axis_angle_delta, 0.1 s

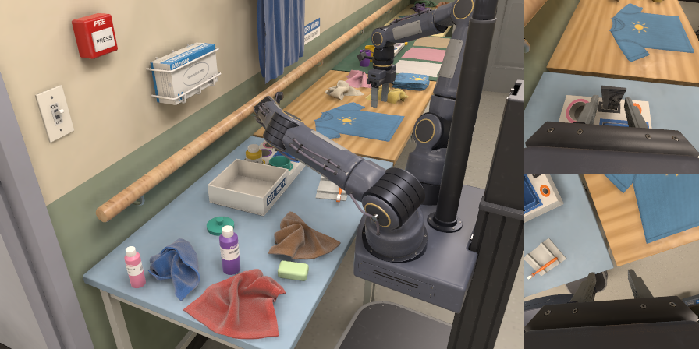R 314 -410 222, 0 0 -100, -17 -99 0, 58. L 603 -256 98, 7 -70 -71, -99 -10 0, 46. Base. Camera -179 1089 830, 48 -72 -50, -84 -54 -4

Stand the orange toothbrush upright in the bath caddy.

right position: 0.0 0.0 0.0
left position: 0.0 0.5 0.6
base: 0.0 0.0 0.0
